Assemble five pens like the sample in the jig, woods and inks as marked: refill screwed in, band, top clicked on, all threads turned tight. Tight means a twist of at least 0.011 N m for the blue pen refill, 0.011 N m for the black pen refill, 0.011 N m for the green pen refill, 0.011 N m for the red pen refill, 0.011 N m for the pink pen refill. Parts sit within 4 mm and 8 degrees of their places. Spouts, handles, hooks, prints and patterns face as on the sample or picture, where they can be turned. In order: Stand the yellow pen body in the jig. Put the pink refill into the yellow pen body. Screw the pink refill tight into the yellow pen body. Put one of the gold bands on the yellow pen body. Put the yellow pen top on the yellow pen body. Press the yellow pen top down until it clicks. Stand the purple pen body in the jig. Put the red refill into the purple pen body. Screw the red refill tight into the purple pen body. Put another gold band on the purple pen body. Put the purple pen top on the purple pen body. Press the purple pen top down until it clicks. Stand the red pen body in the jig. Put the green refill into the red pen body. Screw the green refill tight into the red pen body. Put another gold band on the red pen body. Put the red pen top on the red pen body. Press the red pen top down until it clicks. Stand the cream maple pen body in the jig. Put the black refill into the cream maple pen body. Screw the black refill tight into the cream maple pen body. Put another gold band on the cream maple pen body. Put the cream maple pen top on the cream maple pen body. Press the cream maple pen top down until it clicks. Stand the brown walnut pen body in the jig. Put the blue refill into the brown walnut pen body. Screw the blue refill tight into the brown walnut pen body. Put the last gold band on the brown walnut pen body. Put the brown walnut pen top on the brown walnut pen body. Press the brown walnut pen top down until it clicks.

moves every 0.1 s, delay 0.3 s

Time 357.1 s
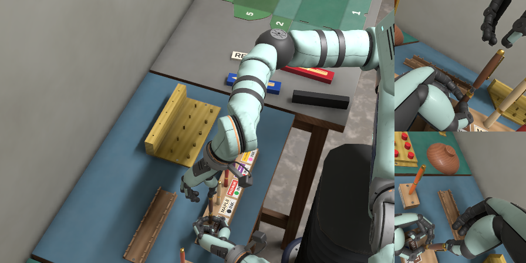C552 R505748396517599502402517489017t513524604i518554605m503554605e546708469 L509774398492523597600497508000t515471590i516454592m506462554e577757297

R501505501
R502506501
R502507501
R501508501t501501500
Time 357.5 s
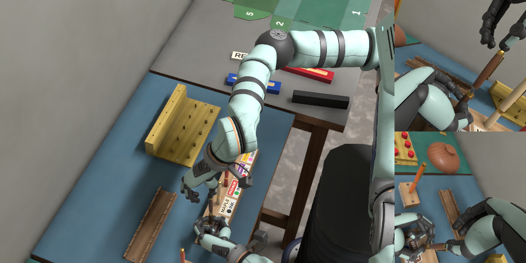C552 R505749397517599502402517489017t513524604i518554605m503554605e546709469 L509774398491523597599498510000t515471590i516454592m506462554e578760298

R500510500
Rt502503500
Rt502504500
Rt502504500
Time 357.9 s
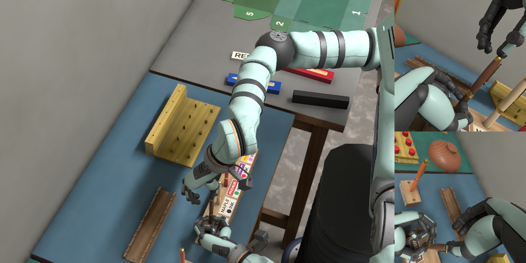C552 R505752397517598502402517489019t512522604i518554605m503554605e546710469 L509774398491523597599498510000t514471590i516453592m506462554e578760298

R502503501t502504500
Rt502504500 Lt500498500i500503498
R501500501t502504500 Lt500499500i500501500
R501498500t502504500 Lt500501500i500499500
Lt500502500i500499500
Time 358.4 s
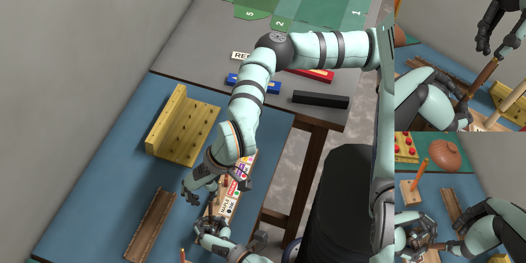C552 R505752397518598502402518489018t512523605i518554605m503554605e546711469 L509774398491523597599498510000t515471590i516453592m506462554e578759298

R501499499 Lt500503500i500498500
R501499499 Lt500503500i500498500
R502499499 Lt500504500i500494499m500500502
Lt500502500i499494499m500501504
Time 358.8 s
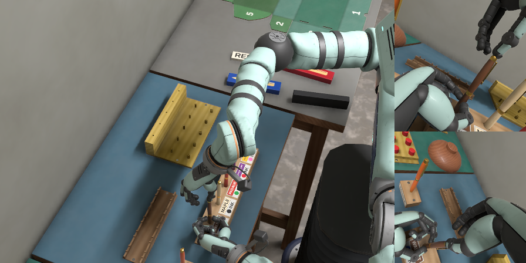C552 R505752396517598502402518489015t513526605i518554605m503554605e546710469 L509774398491523597599498510002t514472590i515451592m506462554e578759298

R501498500t500500499 L501498500m500501506
R501496500t500499499 L501497497i499499500
R501493501 L502496494i500501500m500500504
R500489502t499498500 L502493491
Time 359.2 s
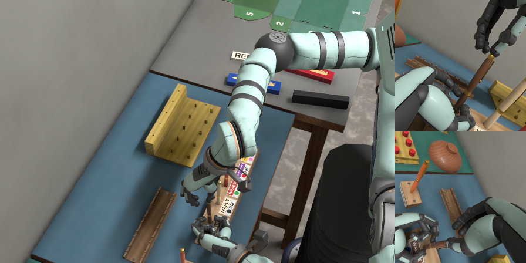C552 R505752396517598502402517489014t514527605i518554605m503554605e546710469 L509774398491523597599498510008t514475590i515445591m506463557e578759298

R498486502 L503492488
R494487504 L502492488
R492490505 L502494490
R495494504 L501496495
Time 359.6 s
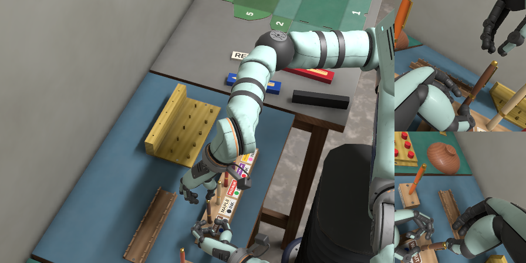C552 R504748396517599502402517489016t513526604i518554605m503554605e546709468 L509772395491523597599498510008t514475590i515446591m506463562e579757296

L501498499
hold
hold
R504503499
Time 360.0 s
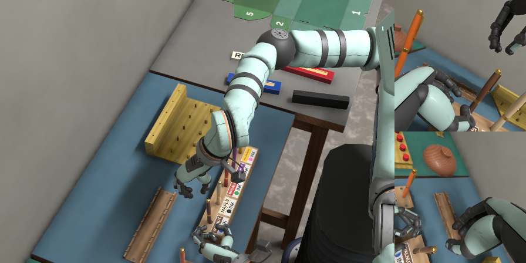C552 R501745397517598502402517489016t513525604i518554605m503554605e546707468 L509771391491523597599498510008t514475590i515446591m506463562e582753294

R507508498
R507510499
R505509500
R503507500
R502505500
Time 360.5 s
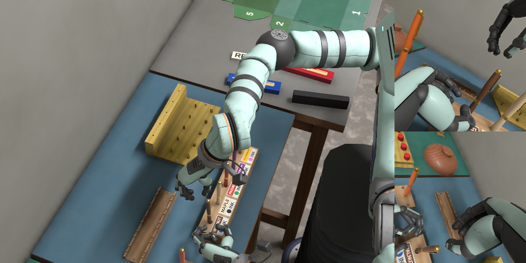C552 R503747397517599502402517489016t513525604i518554605m503554605e546708468 L510771391491523597599498510008t514475590i515446591m506463562e582753294

R502503501
R502502501
R503501500
R504502500t500499501
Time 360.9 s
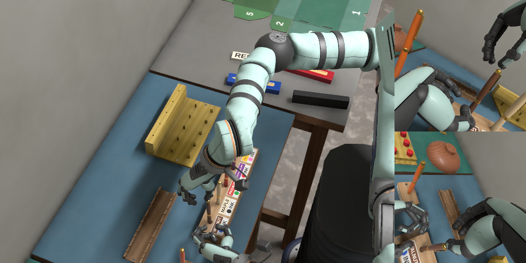C552 R503751396517599502402517489016t513525604i518554605m503554605e546710468 L510771391491523597599498510008t514475590i515446591m506463562e582753294

R504502500
R504501500
hold
R502500501t501501500
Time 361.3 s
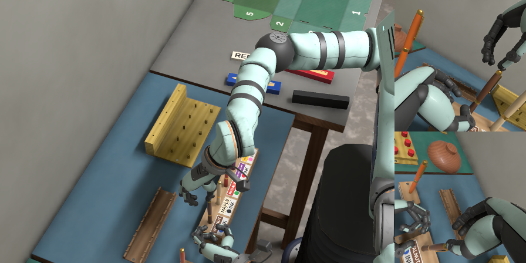C552 R504752396517599502402517489017t512525604i518554605m503554605e546710468 L510771391491523597599498510008t514475590i515446591m506463562e582753294

R502497501
R500493501t501501500
R495486503
R490482506
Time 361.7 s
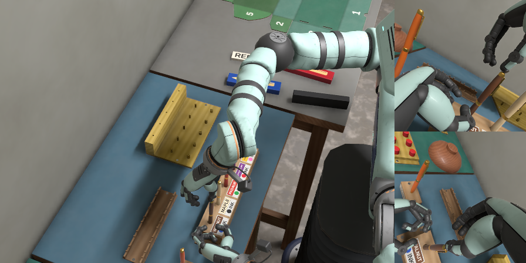C552 R505751396517598502402518489018t512524605i518554605m503554605e546710469 L510771391491523597599498510008t514475590i515446591m506463562e582753294

R493487505
hold
R501498501
hold
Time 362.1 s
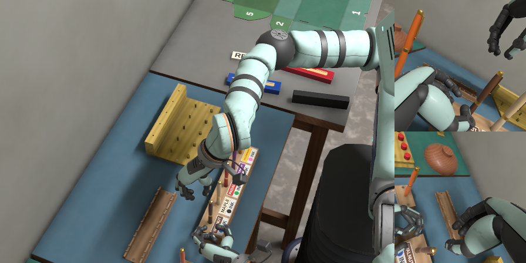C552 R502746397517598502402517489017t513524605i518554605m503554605e546708468 L510771391491523597599498510008t514475590i515446591m506463562e582753294

R501497502 L501496500
R500490509 L501485500
R498483517 L502472500
R497477523 L502462500500500500500
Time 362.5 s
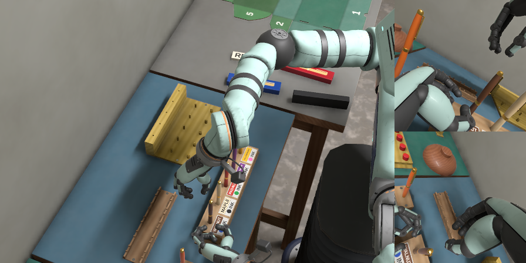C552 R501746397517599502402517489017t513525605i518554605m503554605e546707468 L510771391491523597599498510008t514475590i515446591m506463562e582753294

R496473527 L502456500e493470493
R496471529 L502454500e495470494
R496471529 L501454499
R496471529 L499455495
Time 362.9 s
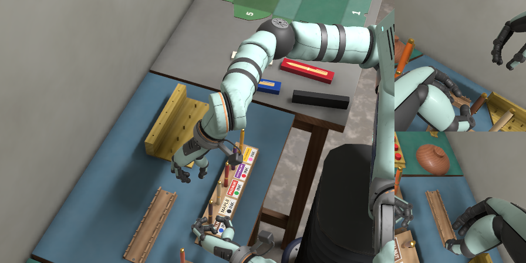C552 R500738405517599502402517489017t513525605i518554605m503554605e546704473 L510758390491523597599498510008t514475590i515446591m506463562e580744291

R496472528 L498456490
R497476524 L495460483
R498482518 L493465477
R499490510 L493471478
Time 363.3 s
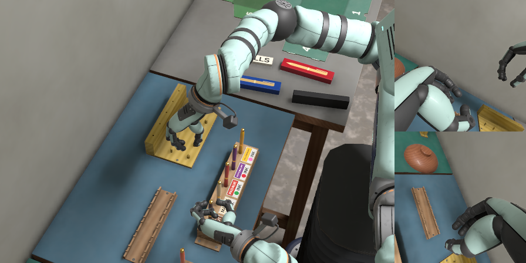C552 R497726418517599502402517489017t513525605i518554605m503554605e548699482 L509738388491523597599498510008t514475590i515446591m506463562e578728289

R501496503 L495478483
L497486490
hold
L501497499
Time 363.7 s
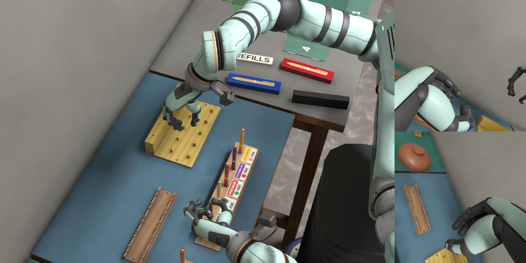C552 R496720424517599502402517489017t513525605i518554605m503554605e549695487 L506725380491523597599497510008t514475590i515446591m506463562e585709289

hold
hold
hold
hold
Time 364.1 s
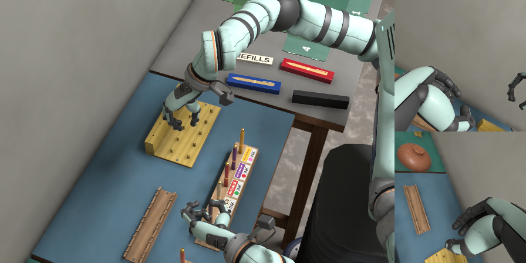C552 R496720424517599502402517489017t513525605i518554605m503554605e549695487 L505723378491523597599498510008t514475590i515446591m506463562e586704289

hold
hold
R502498500
hold
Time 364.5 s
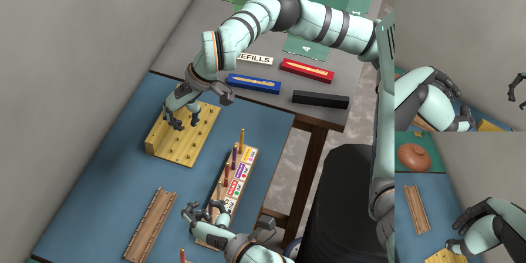C552 R496720424517599502402517489017t513525605i518554605m503554605e549695487 L505723378491522597599498510008t514475590i515446591m506463562e587704289

hold
R502499501
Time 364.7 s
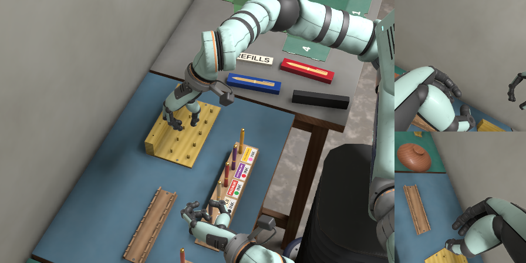C552 R496720424517599502402517489017t513525605i518554605m503554605e549695487 L505723378491522597599498510008t514475590i515446591m506463562e587704289

done
